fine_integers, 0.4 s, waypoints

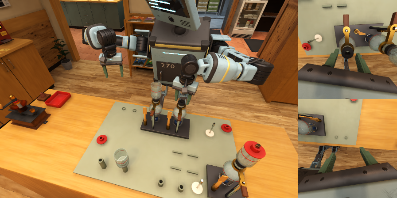R 383 -321 300, 1 1 -100, 30 -95 0, 75. L 433 71 231, 0 0 -100, -27 -96 1, 52. Base. Camera 1006 38 750, -71 -18 -68, -24 97 -1
38284,-32070,29973,-31009,-4704,-249,7521,43282,7133,23075,31068,-4318,-55,5222,0,0,0

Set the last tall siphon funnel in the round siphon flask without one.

47873,-27692,29402,-30913,-3526,-2225,7521,41342,15255,28162,31067,-4310,-63,5222,-4,4,2
